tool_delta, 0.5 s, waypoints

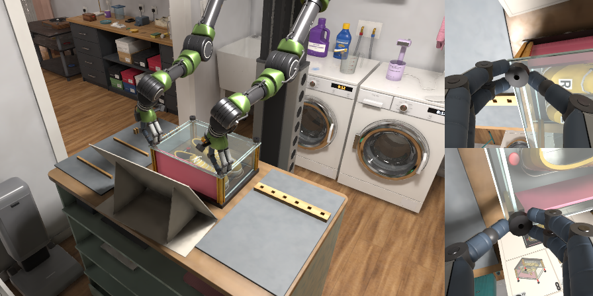R -275 718 1135, 14 98 -12, 75 -18 -64, 19, tips 0 -19 145, 12 18 146, -12 17 147. L -6 719 951, 11 98 -14, -62 18 77, 18, tips 0 18 145, 12 -19 147, -12 -16 146. Base. Camera 1748, 0 55 83, 100 0 0

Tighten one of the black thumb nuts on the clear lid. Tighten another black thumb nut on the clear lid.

R503502500501477628485t500510497i500494498m500490497 L498499499499523628485t500491497i500510497m500507498 B500500500
